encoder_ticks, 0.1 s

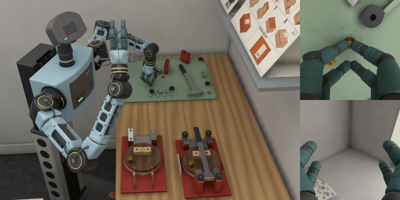R joints 65 27 -25 111 -1 29 120, 349 -66 680, -25 61 75, 29 -70 66, 99, tips 19 -58 131, 19 58 131, -19 58 131, -19 -58 131. L joints 98 119 -113 124 76 -85 75, 239 492 40, -10 4 -99, -37 -93 0, 2, tips 18 8 131, 19 -10 132, -19 -4 130, -19 7 130. Torso joints 731. Base. Camera 876 -1110 1282, -28 73 -63, 93 36 0
2786,2361,1759,3313,2038,2378,3410,99,19,-58,131,19,58,131,-19,58,131,-19,-58,131,3159,3404,767,3458,2915,1081,2902,2,18,8,131,19,-10,132,-19,-4,130,-19,7,130,731,0,0,2048

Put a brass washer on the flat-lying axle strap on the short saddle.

2792,2360,1758,3310,2038,2377,3412,100,19,-58,131,19,58,131,-19,57,131,-19,-58,131,3192,3285,776,3496,2944,1042,2965,0,19,-2,127,19,5,124,-19,7,125,-19,-4,125,729,0,0,2048
